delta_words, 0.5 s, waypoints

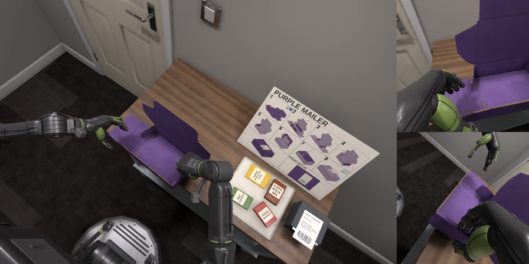R 18 870 224, 1 100 -2, -83 2 56, 24, tips 16 28 124, 21 66 125, 4 66 125, -12 66 121, -27 69 109. L -258 851 361, 46 85 -25, -50 1 -87, 74, tips 15 -2 124, 21 -91 126, 4 -91 125, -12 -92 122, -28 -93 108. Base. Camera 1810, 6 91 42, 100 -7 0

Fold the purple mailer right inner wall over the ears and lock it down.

R left 1 down 16 tipaway 0 open 1t500500500i499500501m500500501r500500500l500499500 L left 1 close 1t500499500r500500500l500500500 B500500500
